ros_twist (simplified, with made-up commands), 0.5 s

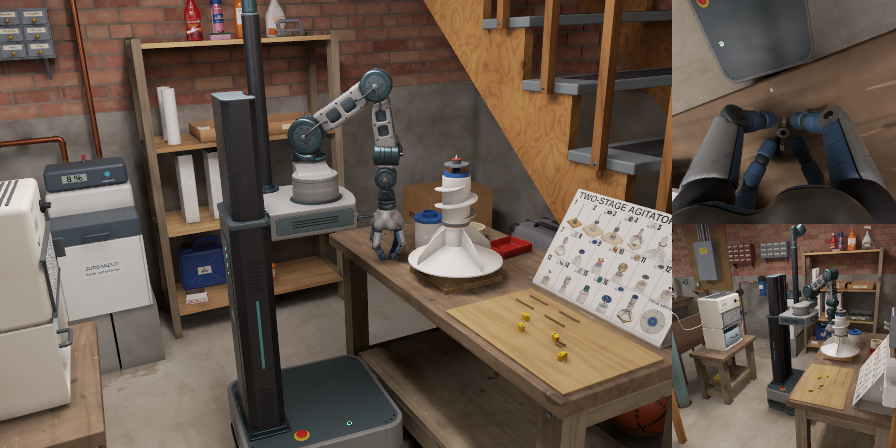R 311 53 12, 0 0 -100, 87 49 0, 34, tips 0 -27 157, 25 0 157, 0 26 158, -27 0 157. Base. Camera -402 -1599 712, 29 90 -31, 95 -32 -5

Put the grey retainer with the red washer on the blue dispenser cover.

twist: {linear: {x: 0.001, y: -0.002, z: 0.031}, angular: {x: 0.00, y: 0.00, z: 0.00}}
gripper: {position: 0.045}
thumb: {thumb_x: 0.000, thumb_y: -0.004, thumb_z: 0.001}
index: {index_x: 0.003, index_y: 0.000, index_z: 0.000}
middle: {middle_x: 0.000, middle_y: 0.002, middle_z: 0.000}
ring: {ring_x: -0.002, ring_y: 0.000, ring_z: 0.000}
cmd_vel: {linear: {x: 0.000, y: 0.000}, angular: {z: 0.000}}
